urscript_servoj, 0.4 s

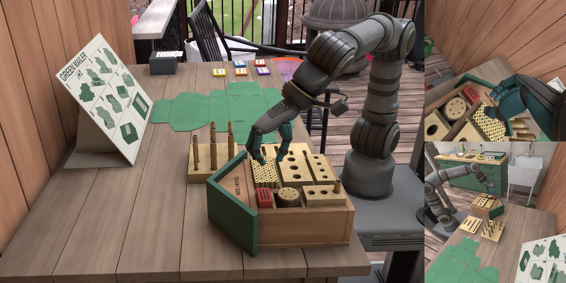R joints -47 -3 2 92 -25 66 46, 378 269 1010, -3 -3 -100, 99 13 -3, 21, tips 13 23 104, 18 56 105, 4 56 105. Torso joints 379. Base. Camera 483 894 1400, 1 -87 -49, -100 1 -3
servoj([-0.8156, -0.0461, 0.0266, 1.6004, -0.4441, 1.1509, 0.7980])
rq_move(189)
set_thumb([0.013, 0.023, 0.104])
set_index([0.018, 0.056, 0.105])
set_middle([0.004, 0.056, 0.105])
set_torso([0.379])
set_base([0.000, 0.000, 0.0000])

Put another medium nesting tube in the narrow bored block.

servoj([-0.6307, 0.0664, -0.1324, 1.4929, -0.1734, 0.9799, 0.2791])
